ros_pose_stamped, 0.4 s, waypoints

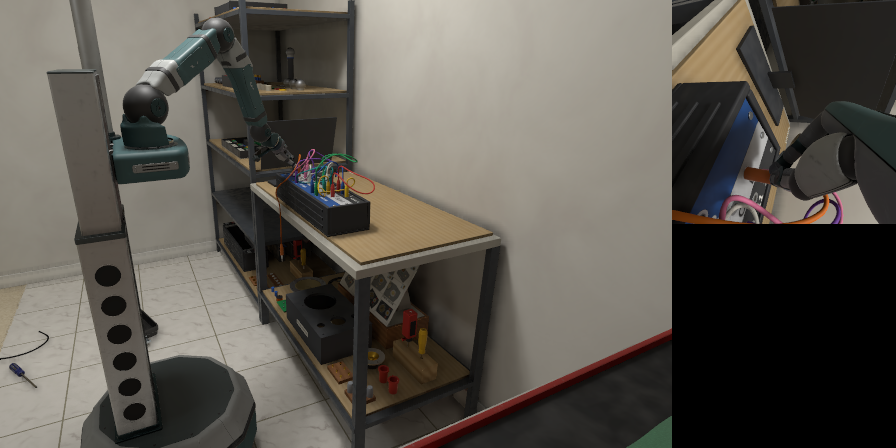R 597 319 934, 64 -16 -75, 31 95 6, 0, tips 12 45 123, 17 52 126, 7 44 64. Base. Camera -5 -1337 1339, 40 85 -35, 90 -43 0
pose: {position: {x: 0.5973, y: 0.3191, z: 0.9340}, orientation: {x: 0.159, y: 0.922, z: -0.029, w: 0.352}}
gripper: {position: 0.0000}
thumb: {thumb_x: 0.0122, thumb_y: 0.0452, thumb_z: 0.1229}
index: {index_x: 0.0170, index_y: 0.0524, index_z: 0.1259}
middle: {middle_x: 0.0065, middle_y: 0.0442, middle_z: 0.0639}
base: {forward: 0.0000, left: 0.0000, turn_left: 0.000}

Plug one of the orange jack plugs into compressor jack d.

pose: {position: {x: 0.5978, y: 0.3201, z: 0.9349}, orientation: {x: 0.153, y: 0.924, z: -0.028, w: 0.350}}
gripper: {position: 0.0006}
thumb: {thumb_x: 0.0152, thumb_y: 0.0380, thumb_z: 0.1232}
index: {index_x: 0.0161, index_y: 0.0550, index_z: 0.1248}
middle: {middle_x: 0.0065, middle_y: 0.0436, middle_z: 0.0708}
base: {forward: 0.0003, left: 0.0000, turn_left: -0.003}
